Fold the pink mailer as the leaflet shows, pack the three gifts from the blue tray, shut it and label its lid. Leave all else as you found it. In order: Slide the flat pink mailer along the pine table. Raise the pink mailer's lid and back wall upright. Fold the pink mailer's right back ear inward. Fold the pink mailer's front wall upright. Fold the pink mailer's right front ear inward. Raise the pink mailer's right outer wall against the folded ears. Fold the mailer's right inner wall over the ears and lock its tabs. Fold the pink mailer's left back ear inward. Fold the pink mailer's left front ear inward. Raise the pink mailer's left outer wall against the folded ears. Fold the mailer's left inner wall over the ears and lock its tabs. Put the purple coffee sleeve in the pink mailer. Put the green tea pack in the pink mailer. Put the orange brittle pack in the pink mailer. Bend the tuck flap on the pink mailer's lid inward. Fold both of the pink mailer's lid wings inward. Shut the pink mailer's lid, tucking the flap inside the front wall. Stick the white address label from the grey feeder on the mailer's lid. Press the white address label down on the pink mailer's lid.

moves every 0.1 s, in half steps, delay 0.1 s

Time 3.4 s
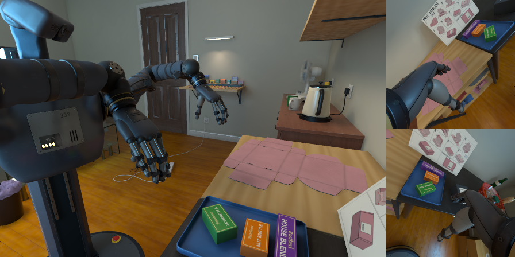C518 R475554355500600500576500434096t515488623i521606624m504606625r487607622l472604602e413506302 L516551442500600500424500566096t515512623i521394624m504394625r487393622l472396602e446512518

hold
R500496500 L500494500
R500484500e500484500 L500484500e500484500
R500468500e500466500 L500468500e500466500
R500452500e500454500 L498454499e500456500
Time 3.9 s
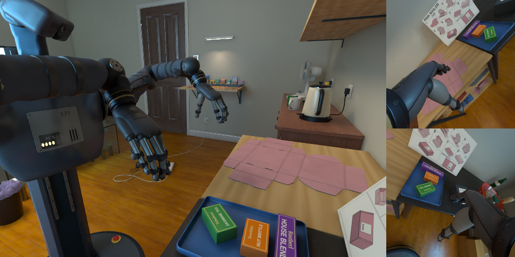C518 R475552355500600500576500434096t515488623i521606624m504606625r487607622l472604602e413505302 L516549442500600500424500566096t515512623i521394624m504394625r487393622l472396602e446511518

R497446501e499452502 L498444499e500456500
R498450499e499456502 L500450500e500458500
R500458500e500460500 L500460500e500460500
R500462500e500462500 L500464500e500460500
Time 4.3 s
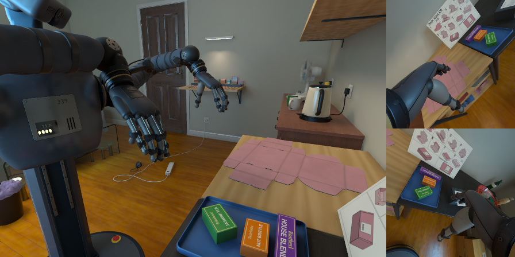C518 R475541355500600500576500434096t515488623i521606624m504606625r487607622l472604602e413495302 L516538442500600500424500566096t515512623i521394624m504394625r487393622l472396602e446501518

R500462500e500460500 L500462500e500462500
R500462500e500462500 L498462499e500462500
R500462500e500462500 L498462499e500462500
R500466500e501464498 L500466500e500462500
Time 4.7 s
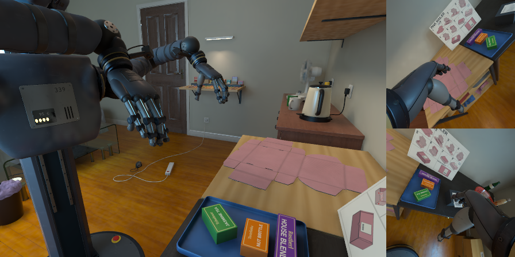C518 R475533355500600500576500434096t515488623i521606624m504606625r487607622l472604602e413487302 L515530442500600500424500566096t515512623i521394624m504394625r487393622l472396602e446493518

R500478500e501470498 L500476500e497464501
hold
hold
hold
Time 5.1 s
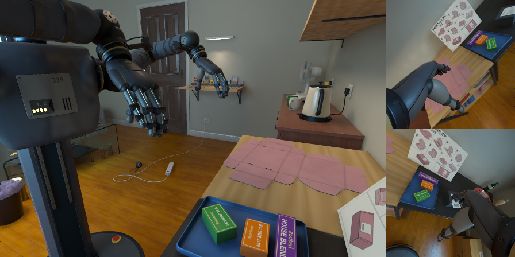C518 R475529355500600500576500435096t515488623i521606624m504606625r487607622l472604602e413481302 L515526442500600500424500566096t515512623i521394624m504394625r487393622l472396602e446486518

hold
hold
R498498499 B500500501
B500500505
B500500511
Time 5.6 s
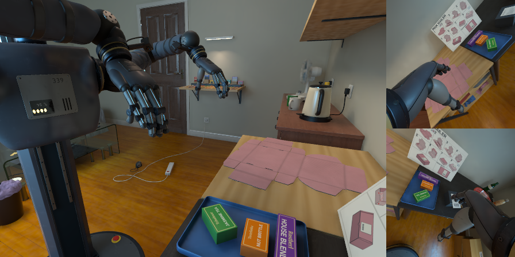C518 R475529355500600500576500435096t515488623i521606624m504606625r487607622l472604602e413481302 L515526442500600500424500565096t515512623i521394624m504394625r487393622l472396602e445486518

B500500519
B500500526
R501500503 L499500502 B499500532
L499500502 B499500538
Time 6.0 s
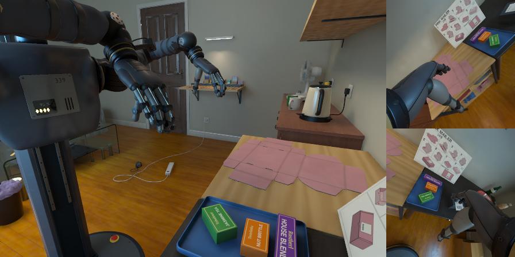C518 R478529361500600500579500439096t515488623i521606624m504606625r487607622l472604602e418481304 L513526451500600500421500561096t515512623i521394624m504394625r487393622l472396602e440486522

B499500544
L499498502 B500500550
B499500555
L499500502 B499500560
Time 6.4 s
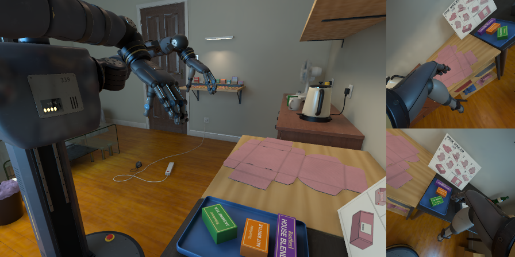C518 R484529375500600500587500451096t515488623i521606624m504606625r487607622l472604602e431481310 L506526469500600500413500549096t515512623i521394624m504394625r487393622l472396602e425486529

R499498502 B499500565
B499500570
B499500573
B499500576
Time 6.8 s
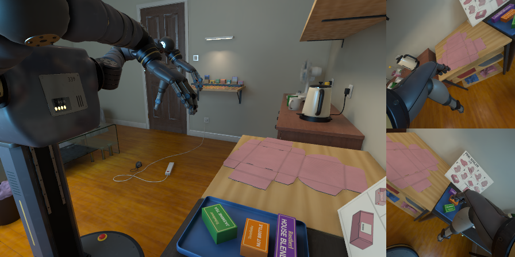C518 R488529397500600500595500469096t515488623i521606624m504606625r487607622l472604602e449481322 L491526493500600500405500531096t515512623i521394624m504394625r487393622l472396602e400486535

B499500579
L499498502 B499500582
B499500584
B499500586
